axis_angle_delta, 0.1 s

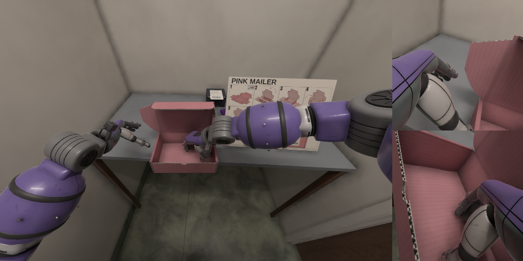R 519 35 17, 1 1 -100, 61 79 1, 62, tips 14 6 124, 21 83 125, 4 83 125, -13 85 122. L 518 232 123, 45 -51 -73, -79 -61 -6, 96, tips 15 12 123, 21 -101 126, 4 -106 125, -13 -107 121. Base. Head 4 44. Camera 183 5 476, 72 4 -69, 6 -100 0

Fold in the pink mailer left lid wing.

right position: -0.3 -0.4 -2.0; rotation: -0.82 0.57 -0.08 0.9; gripper: 4.7; thumb: 0.1 0.8 0.0; index: 0.0 -0.1 0.0; middle: 0.0 -0.1 0.0; ring: 0.0 0.0 0.0
left position: 0.1 0.1 0.0; rotation: -0.71 -0.04 -0.71 0.7; thumb: 0.0 0.0 0.0; index: 0.0 -0.4 -0.2; middle: 0.0 0.0 0.0; ring: 0.0 0.0 0.0
